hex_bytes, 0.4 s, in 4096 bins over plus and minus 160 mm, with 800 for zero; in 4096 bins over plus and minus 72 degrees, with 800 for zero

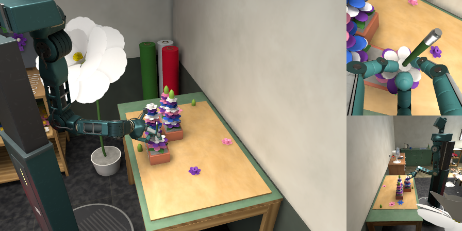R -92 840 1083, 72 66 22, 18 12 -98, 24, tips 0 -19 143, 17 10 157, 19 -11 99. Base. Camera 1731, -1 55 84, 100 1 0

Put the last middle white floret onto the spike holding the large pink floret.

800800800800800800C9A80079981E87B83D80D800800800800800800
